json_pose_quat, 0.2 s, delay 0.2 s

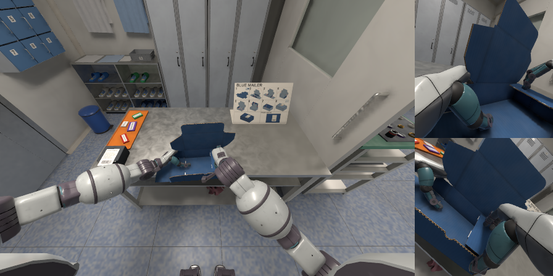R 524 -67 887, 21 -12 -97, 97 17 18, 98, tips 25 0 154, 31 118 155, 6 118 154. L 598 109 833, 8 -83 -55, -93 13 -33, 81, tips 21 -19 153, 33 -118 155, 5 -125 151. Base. Head 0 48. Camera 125 0 1532, 67 0 -74, 0 -100 0
{"right": {"position": [0.524, -0.067, 0.887], "rotation": [0.120, 0.642, 0.757, 0.019], "gripper": 0.098, "thumb": [0.025, 0.000, 0.154], "index": [0.031, 0.118, 0.155], "middle": [0.006, 0.118, 0.154]}, "left": {"position": [0.598, 0.109, 0.833], "rotation": [0.239, 0.518, -0.713, 0.407], "gripper": 0.081, "thumb": [0.021, -0.019, 0.153], "index": [0.033, -0.118, 0.155], "middle": [0.005, -0.125, 0.151]}, "base": [0.000, 0.000, 0.000], "head": [-0.001, 0.835]}

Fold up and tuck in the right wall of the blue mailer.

{"right": {"position": [0.526, -0.078, 0.901], "rotation": [0.041, 0.528, 0.845, -0.073], "gripper": 0.097, "thumb": [0.022, -0.001, 0.154], "index": [0.031, 0.117, 0.156]}, "left": {"position": [0.595, 0.109, 0.820], "rotation": [0.233, 0.517, -0.718, 0.405], "gripper": 0.097, "thumb": [0.002, -0.005, 0.150], "index": [0.032, -0.118, 0.155]}, "head": [0.001, 0.835]}
